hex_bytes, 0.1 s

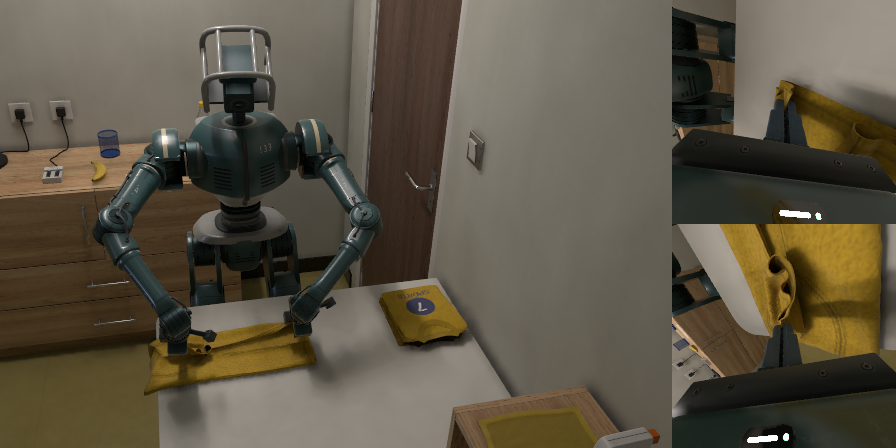R -378 1226 1402, -13 82 56, 11 57 -82, 2. L -75 1266 1554, -15 75 64, 19 66 -73, 3. Base. Camera 2077, 2 51 86, 100 -3 0

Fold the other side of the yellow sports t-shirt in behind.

81187082F806803822FFF8028148078167F180AFA9800800800
